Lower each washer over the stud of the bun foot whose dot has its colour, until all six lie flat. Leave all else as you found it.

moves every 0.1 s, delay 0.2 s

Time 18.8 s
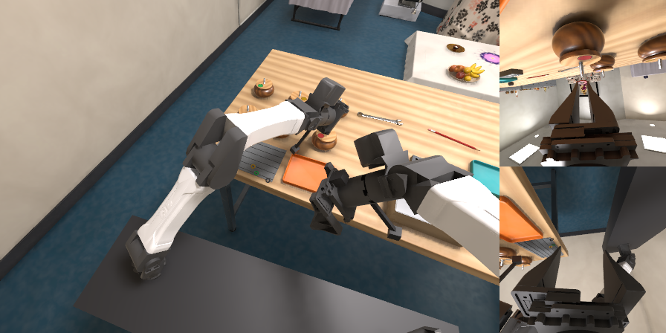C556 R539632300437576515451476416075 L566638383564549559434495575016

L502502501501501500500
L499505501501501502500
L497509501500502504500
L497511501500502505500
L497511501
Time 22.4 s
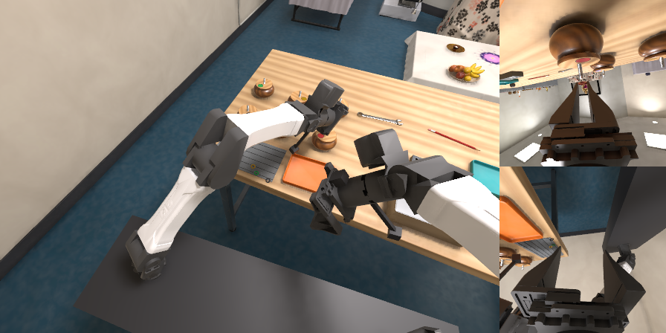C556 R539632300437576515451476416075 L566639383565548560435492576016

L495499496497499502500
L494501495496499502500
L495505495496499502500
L497508496497499502500
L499508499
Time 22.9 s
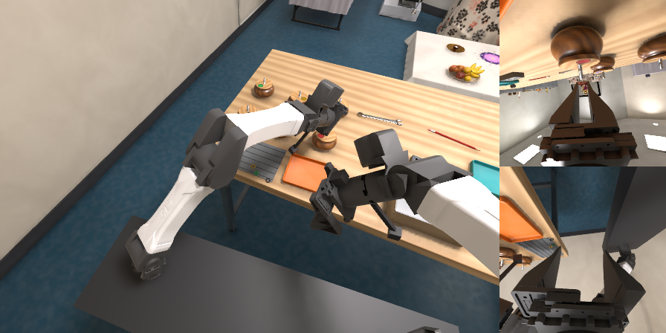C556 R539632300437576515451476416075 L565639383564550559435493576016

L501506501499500501500
L502506502501500500500
L503505502
L503505503502501500500
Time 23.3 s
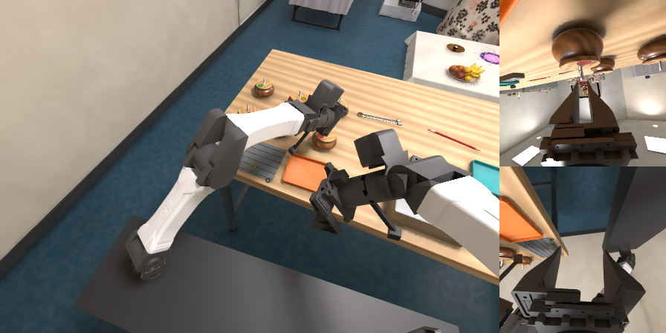C556 R539632300437576515451476416075 L566640382563550559435493576016

L504504504
L504505504
hold
hold
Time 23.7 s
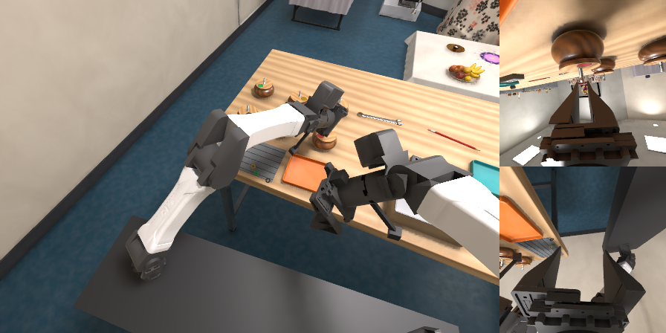C556 R539632300437576515451476416075 L566641383564550559435493576016

L501503502501500500500
hold
hold
L500497500
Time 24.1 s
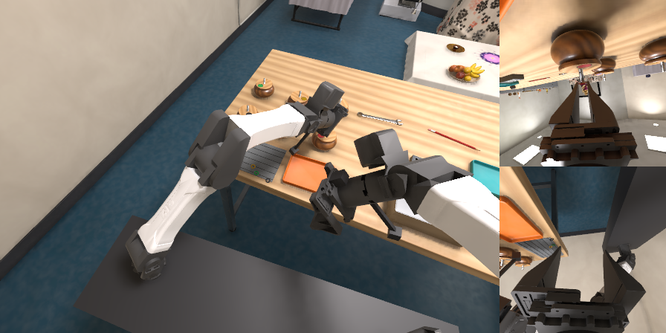C556 R539632300437576515451476416075 L566642383564550559435493576016

L498492499
L497491498499500500500
L495491496498499501500
L494495495497499502500
L494499495
L495505497
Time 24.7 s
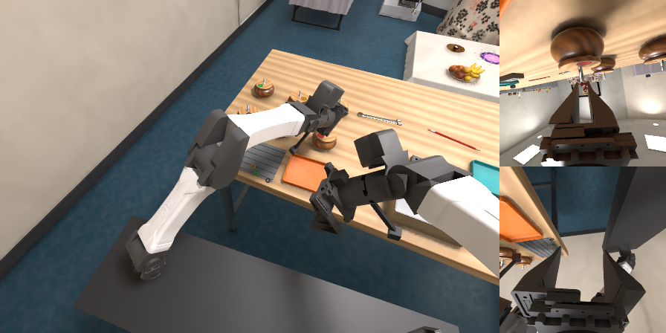C556 R539632300437576515451476416075 L566640383564550559435493576016

L498508499
L501508501500500501500
L503505502501501500500
L504505503502501500500
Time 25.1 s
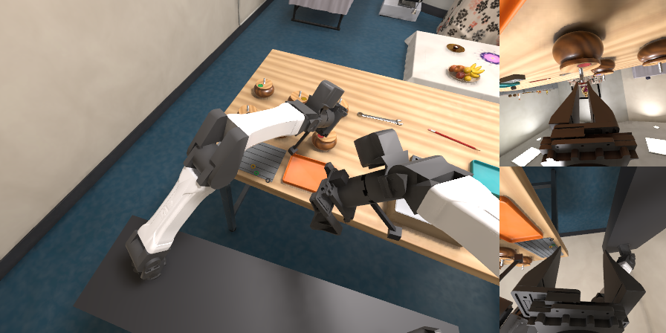C556 R539632300437576515451476416075 L565641382563551558435493576016

L505504504
L505505504502501499500
hold
L502505502
